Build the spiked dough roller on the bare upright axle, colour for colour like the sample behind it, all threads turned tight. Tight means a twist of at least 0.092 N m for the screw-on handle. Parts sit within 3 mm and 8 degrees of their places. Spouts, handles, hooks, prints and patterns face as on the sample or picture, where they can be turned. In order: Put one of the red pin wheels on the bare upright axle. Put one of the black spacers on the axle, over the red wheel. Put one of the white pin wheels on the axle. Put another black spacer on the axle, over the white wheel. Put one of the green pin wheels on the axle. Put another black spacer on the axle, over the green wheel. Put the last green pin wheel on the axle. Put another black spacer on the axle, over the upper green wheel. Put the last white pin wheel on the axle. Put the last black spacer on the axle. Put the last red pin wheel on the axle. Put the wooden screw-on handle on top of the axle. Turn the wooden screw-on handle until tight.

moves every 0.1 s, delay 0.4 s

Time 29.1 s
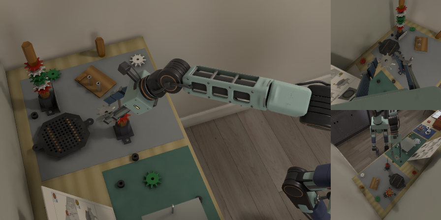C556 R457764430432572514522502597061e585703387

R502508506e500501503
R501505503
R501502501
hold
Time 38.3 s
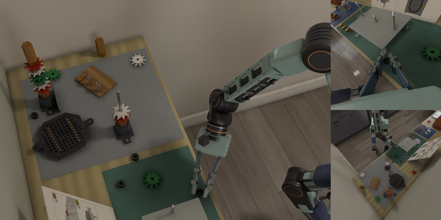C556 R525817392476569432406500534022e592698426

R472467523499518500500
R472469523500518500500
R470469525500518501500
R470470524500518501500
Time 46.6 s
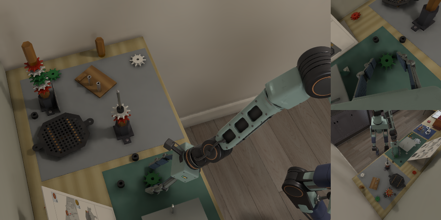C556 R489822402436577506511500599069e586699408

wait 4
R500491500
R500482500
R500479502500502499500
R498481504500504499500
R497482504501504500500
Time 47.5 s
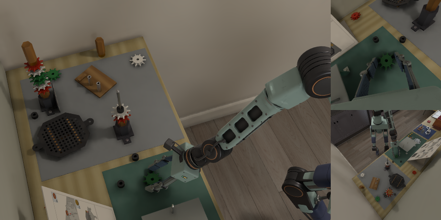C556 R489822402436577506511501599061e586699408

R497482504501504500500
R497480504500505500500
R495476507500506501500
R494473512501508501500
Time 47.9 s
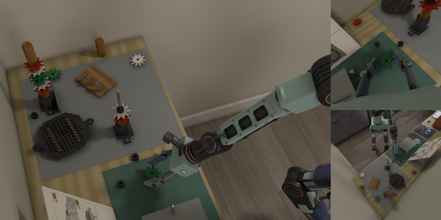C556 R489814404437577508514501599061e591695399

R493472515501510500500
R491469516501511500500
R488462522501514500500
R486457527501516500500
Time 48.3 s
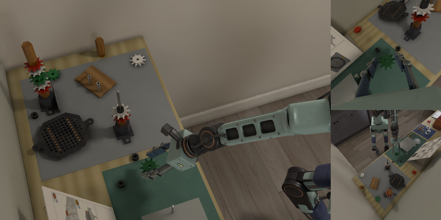C556 R487804406438577513522501598061e596696378

R484455530501517500500
R483458531501517500500
R482459533501517501500
R481460534500517501500
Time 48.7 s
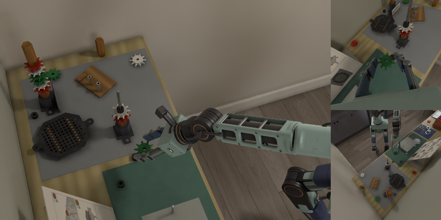C556 R482790414442578524539501592061e597703362

R481462534500516501500
R480467535500515500500
R479479536500512500500
R481492533500508501500
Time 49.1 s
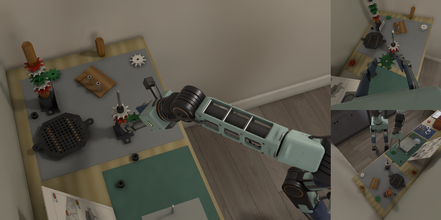C556 R475771427450578538560500580061e589713358

R486502522
R492507510501500501500
R496506503
R498504501500500500500
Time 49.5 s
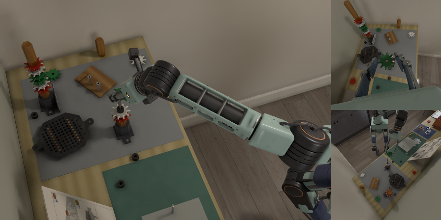C556 R466760443460578547576500565061e575722373

hold
hold
R500500500
hold
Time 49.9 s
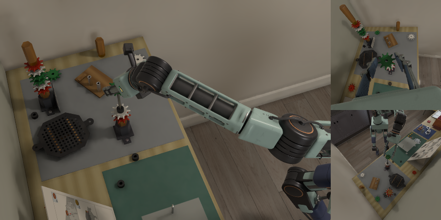C556 R463762448460578548577500564061e571725380

hold
R499501502500500501500
R498503503500500502500
R499505502
R500506501
R500507500
R500511500
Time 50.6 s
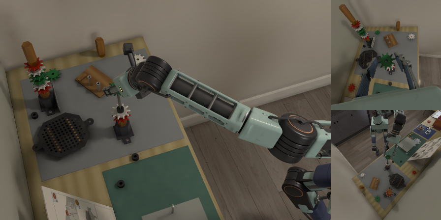C556 R463762448459578548577500564061e571725380

R500517500
R500524500
R500533500
R500538499
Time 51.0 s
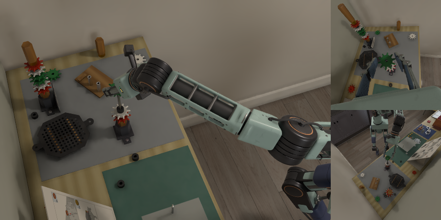C556 R463765449458577548577501564061e571726379

R500535500
R500528501
R500518500
R500510499500500500515
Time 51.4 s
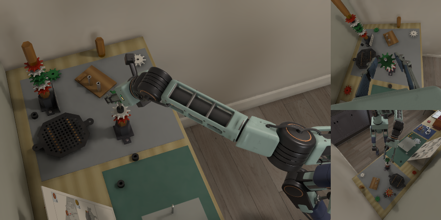C556 R463775449458577548577501564061e570729376

R500504499
hold
hold
hold
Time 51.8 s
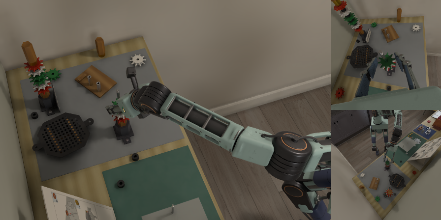C556 R463788449459577548577501564061e570734373

hold
R504497495
R509493488500500500497
R515490477501499501500
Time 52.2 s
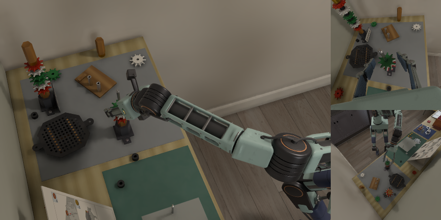C556 R463789449458577548577501564077e570735373

R518490469502499501485
R518491464504497503500
R514495465505496504488
R509498472504496503500
R505499481503497502500
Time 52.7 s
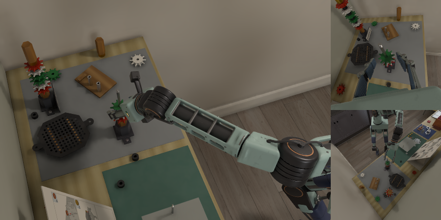C556 R467787444458577548576502564074e573732367

R503500491
hold
hold
hold
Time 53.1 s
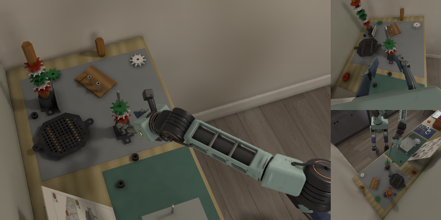C556 R473784429451571550573501569056e584729351

hold
R500496500e500496500
R500490500e500490500
R500483500e500483500
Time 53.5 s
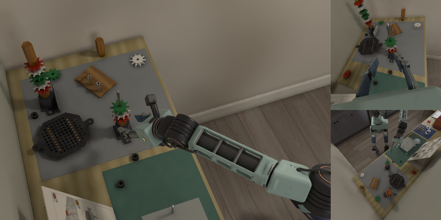C556 R474784427450570551572501569056e586729349

R500478500e501478500
R500474500e501476500
R500473500e501476500
R500476500e501477500
R499478500e500478500
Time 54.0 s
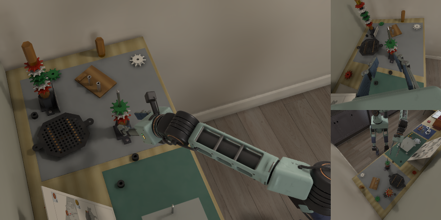C556 R474780427450570551572501569056e586725349

R500479500e500478500
R500479500e501478500
R500479500e501479499
R500480500e500479499
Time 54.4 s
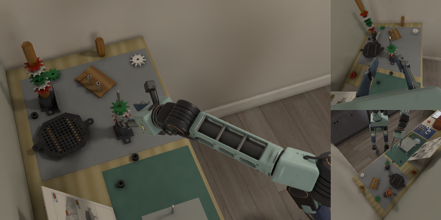C556 R474768427450570551572501569056e586715349

R500479500e500478499
R500480500e500478499
R500485500e500482499
R500493500e500490499
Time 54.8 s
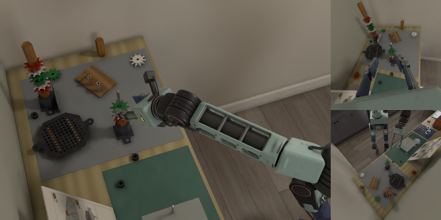C556 R473759427450570551572501569056e586705349

Re501497500
hold
hold
hold
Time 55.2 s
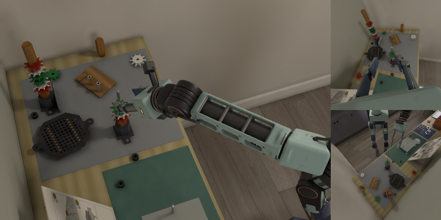C556 R473751427450570551572501569056e586696349

hold
B503500500
B512499500
B525498500
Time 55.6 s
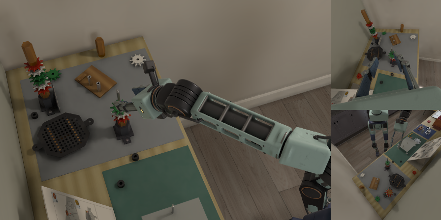C556 R474751427450570551572501569056e586695349

R498501501500500500500 B537497500
R498501501 B548496500
B556495500
B560495500
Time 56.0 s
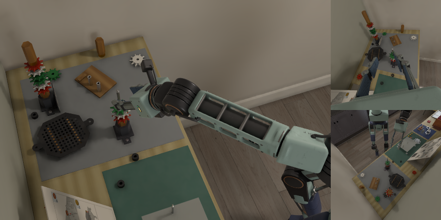C556 R471750428450570551572501569056e584695350

B563495501
B563495501
B561495500
B555495500
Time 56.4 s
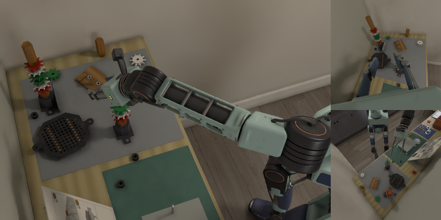C556 R451750438450570551572501569056e567695359

B547496500
B539497500
B529498500
B517499500
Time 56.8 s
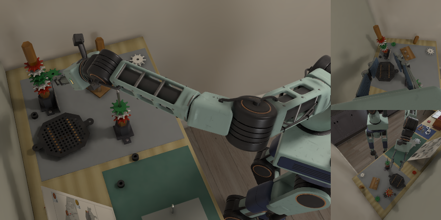C556 R426751450450570551572501569056e542695371

hold
hold
hold
hold
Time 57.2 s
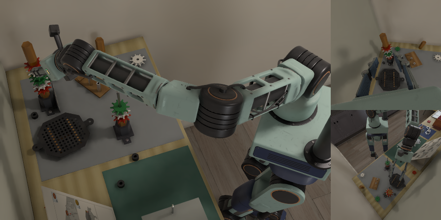C556 R412751457450570551572501570056e526695379

hold
hold
R499509499500500500497
R496520497501500501492
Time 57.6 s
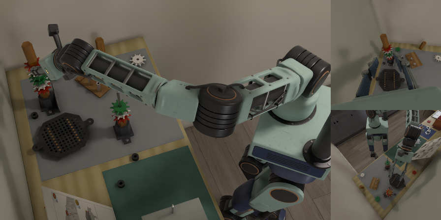C556 R412750457450570551572501570056e525695380

R494534496
R492543494501500501494
R491550494501500502500
R490553494502500502494
R489553494502500502500
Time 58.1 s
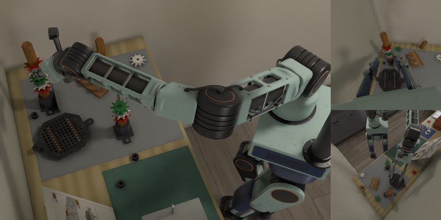C556 R412755456450570551572501570048e524698379

R487552495502500502496
R485553497
R483551499501500501500
R480547501
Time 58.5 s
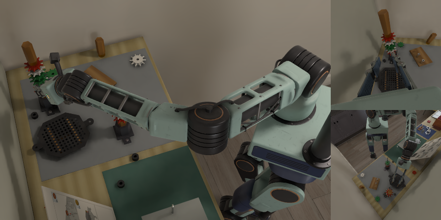C556 R408775454448567553572501569036e521711377

R479540503500499501500
R483529505
R488515504
R492505502
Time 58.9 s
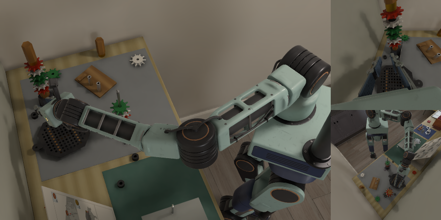C556 R402798453448565555573501569032e516731379

R495503501
hold
R499500500
hold
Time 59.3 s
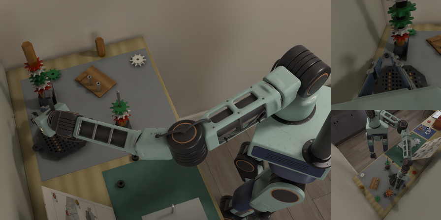C556 R394811455447565555573501569032e512743388

hold
hold
R496504504
R492510509
R490515514
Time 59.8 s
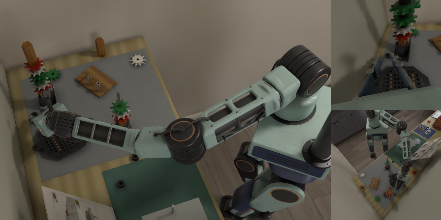C556 R393812455447565554572501569032e511744389

R488517514
R489516512
R490513509
R493510506
R496506505
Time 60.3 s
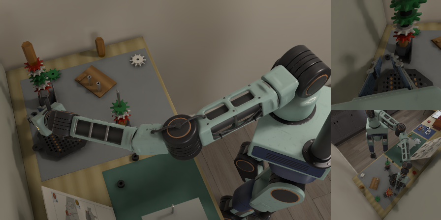C556 R390816459447565555572501569032e509748395

R498503503
R499501500
hold
R500500500500500500484
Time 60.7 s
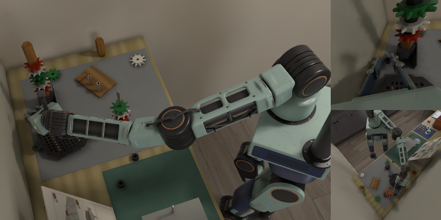C556 R386821463447565555572501569032e506753405

hold
hold
hold
hold
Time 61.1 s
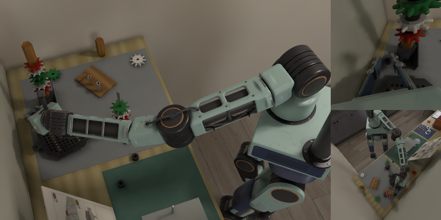C556 R385822463447565554572502569032e505753406

hold
R500500500500500500494
hold
hold
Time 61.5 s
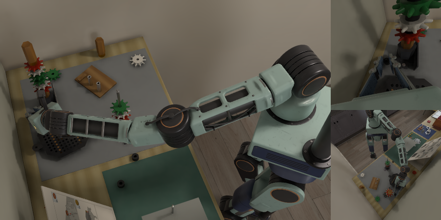C556 R385822464447565554572502569021e505753406

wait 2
R504493495
R509486490
R515476483
R521469480
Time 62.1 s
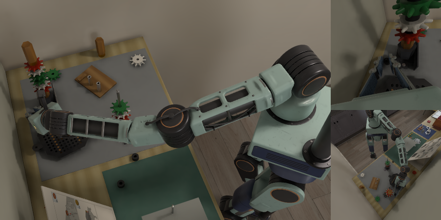C556 R385822464447565554572502569021e505753406

R526464480500499500500e518461456
R529463483500496500500
R532463490500493499500
R535463495500491499500
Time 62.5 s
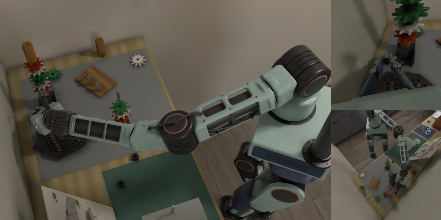C556 R389817460446565554572502569021e508748397

R534469498500492499500
R533473500500492499500
R533475502500492499500
R533474502500492499500
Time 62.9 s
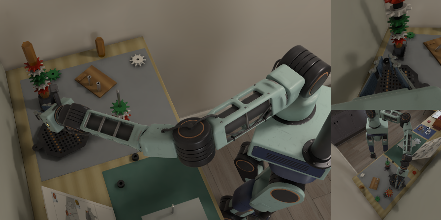C556 R401801452442564550567502574021e516726379

R533473501499492499500
R536471500499490499500
R539470501500490499500
R541469502500490500500
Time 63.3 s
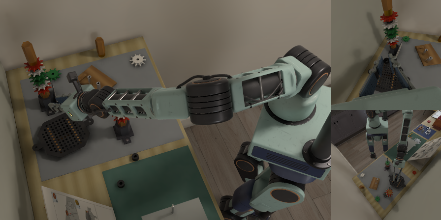C556 R416788451436564543557501582021e522689388

R542471502500490500500
R543472503499490499500
R544475503499490499500e549471540
R544481502499492499500e547478533
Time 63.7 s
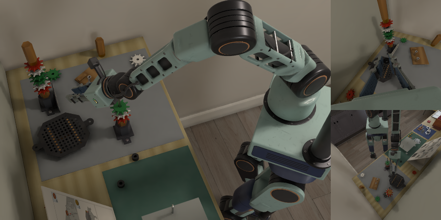C556 R432775450431564534544501590021e534662410

R540488502500495500500
R527497501
R515503501
R507504501
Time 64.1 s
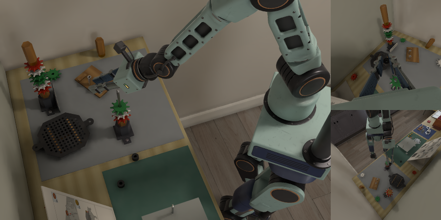C556 R451763450427564522530501596021e553647427

R504503501
hold
hold
R500501500
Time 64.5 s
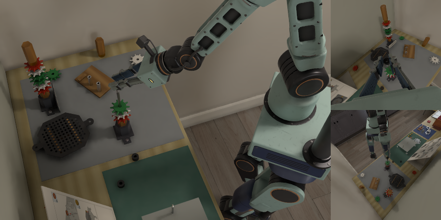C556 R464761450425564519525500597021e565643432

hold
hold
hold
R499499498500499500500
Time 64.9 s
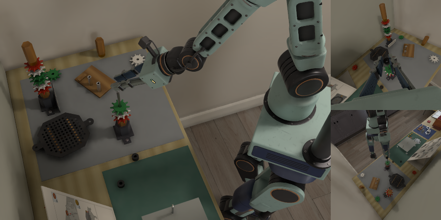C556 R465761450426564519525500597021e565643432

R498498496
R498500496
R499504498
R500507500
R500509500
R500512500
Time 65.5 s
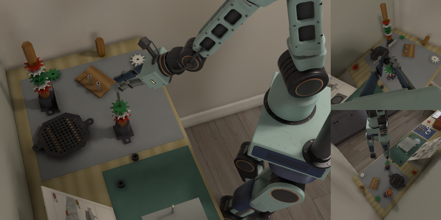C556 R465761449426564519524500597021e565643432

R500518500
R500528500
R500536500
R500535499e461519516
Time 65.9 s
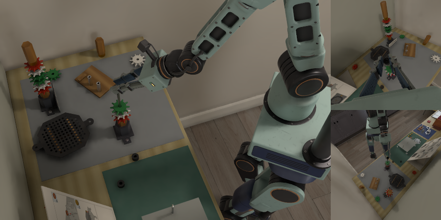C556 R464764448425564519524500597021e562644432

R500528500e469517519
R500518501e480512512
R500511499500499500515e488507506
hold
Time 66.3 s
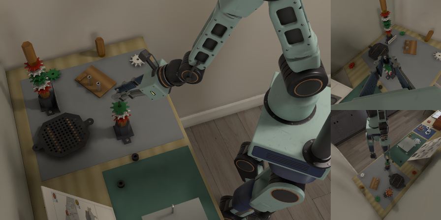C556 R464775448426564519525500597021e549649432

hold
R500500501
hold
hold
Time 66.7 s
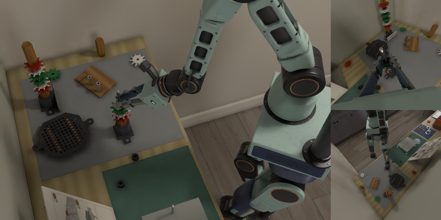C556 R464784448425564518524500597022e539654437

hold
R501491500
R502479500
R503465499
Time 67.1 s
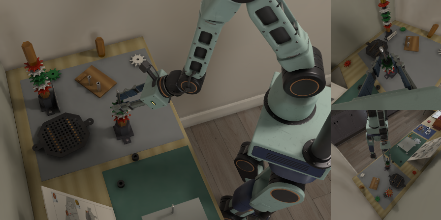C556 R464784448425564518524500597036e539655438

R502455500
R501449503
R497450509500501500505
R488469524499503499500
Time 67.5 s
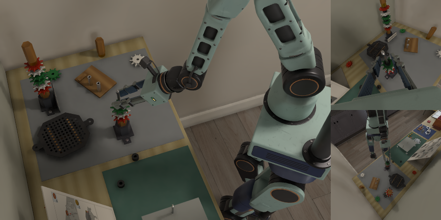C556 R465778448425564518524500597036e544652437

R479493539499506497509
R472510545499508496500
R471518543498509497505e461513516
R470523542498509498500e457517521
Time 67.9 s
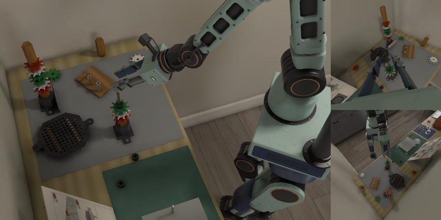C556 R464757451425564519525500597040e567642435

R469526539499509497504e457521518
R467527536499508497500e456524509
R466529534499508497505e454528502
R466530532499509497500e453531496
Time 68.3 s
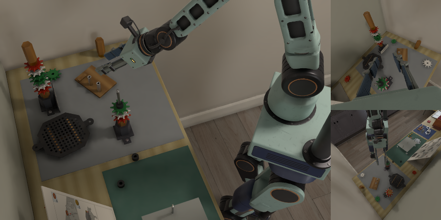C556 R453761470432568526537502593051e558645440

R466531531499509498505e452536489
R465531529499508498500
R465532530499509497504
R464532529499509497500
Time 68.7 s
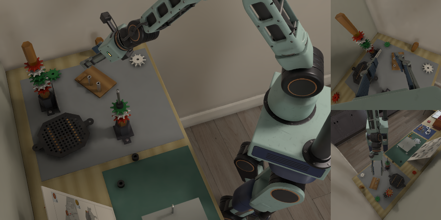C556 R438773486439573532548502588060e539655444

R463531525499508498504
R463532524499508498500
R462534521500507498500
R463535515
